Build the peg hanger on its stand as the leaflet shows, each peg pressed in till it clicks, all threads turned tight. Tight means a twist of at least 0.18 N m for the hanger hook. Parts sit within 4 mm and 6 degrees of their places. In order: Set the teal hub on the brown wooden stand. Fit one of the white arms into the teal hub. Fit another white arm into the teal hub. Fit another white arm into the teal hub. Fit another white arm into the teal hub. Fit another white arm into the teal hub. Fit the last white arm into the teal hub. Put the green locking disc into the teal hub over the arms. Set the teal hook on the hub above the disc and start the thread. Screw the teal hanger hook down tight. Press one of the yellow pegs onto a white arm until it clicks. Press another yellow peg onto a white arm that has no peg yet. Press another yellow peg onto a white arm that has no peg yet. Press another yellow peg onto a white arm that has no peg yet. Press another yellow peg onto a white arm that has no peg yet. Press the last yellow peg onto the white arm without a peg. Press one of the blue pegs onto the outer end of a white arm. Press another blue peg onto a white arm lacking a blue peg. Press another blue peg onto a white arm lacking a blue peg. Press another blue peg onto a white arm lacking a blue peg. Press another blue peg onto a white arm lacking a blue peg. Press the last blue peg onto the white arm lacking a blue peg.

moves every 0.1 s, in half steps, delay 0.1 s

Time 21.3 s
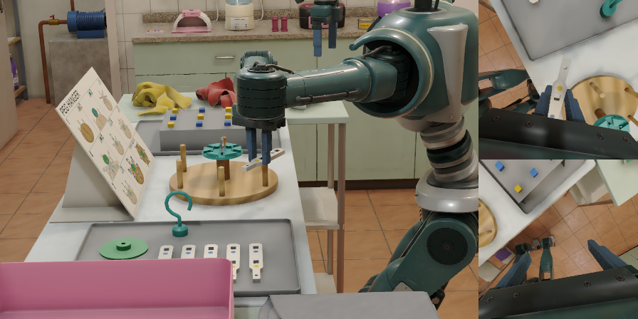C519 R559613799499600499543501590110e633548808 L509647680500600499421500562025e505591605

L486482628502530499500e445488629
L486482628503532501500e461486629
L488482627503532501500
L487484622503530501500
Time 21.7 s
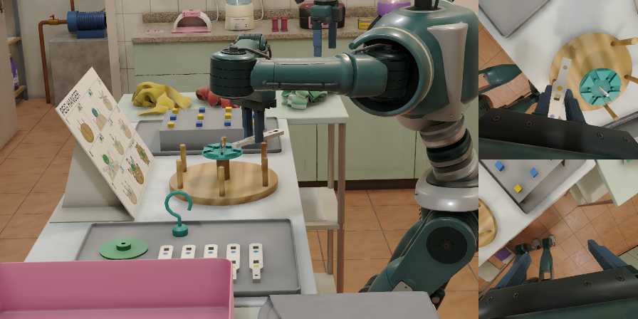C519 R559613799500600499543501590110e633548809 L507643708500600499437501578025e496588633

L487490610500526500500
L491512585500520500500
L492536556503514501500
L493542527503508501500
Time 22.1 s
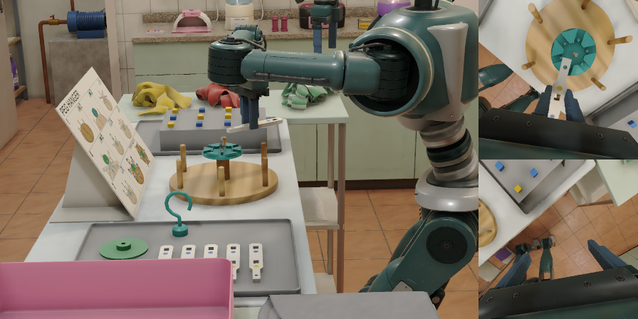C519 R559613800499600499543501590110e633548809 L505646726500600499450501587025e495589652

L496534509
L498520501
hold
hold
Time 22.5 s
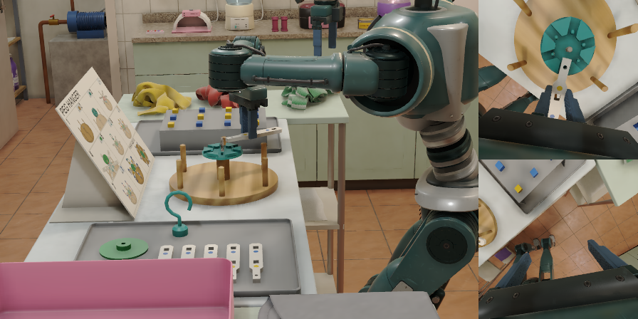C519 R559613799499600499543501590110e633548809 L505650728500600500451500587025e495592653

hold
L500510500501502502500
L502518499
L501520497
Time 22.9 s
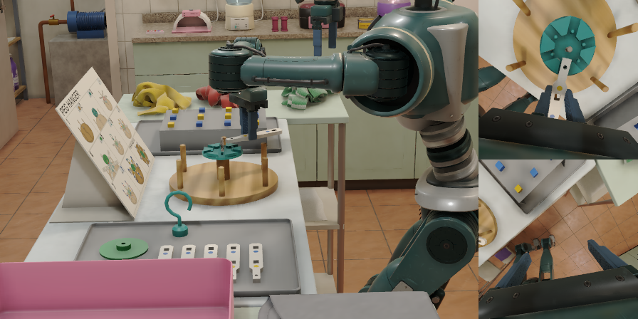C519 R559613799499600499543501590110e633548809 L505652728499600500452499588025e495593653

L499518498
L500516500
L500514500
L500508500
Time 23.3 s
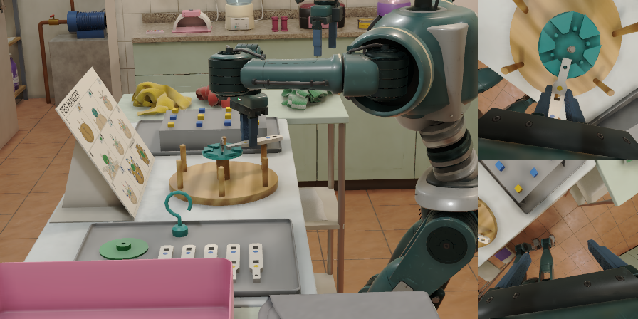C519 R559613799499600499543501590110e633548809 L505656728499600500452499588025e495594653

hold
hold
L500504500499500503511
hold
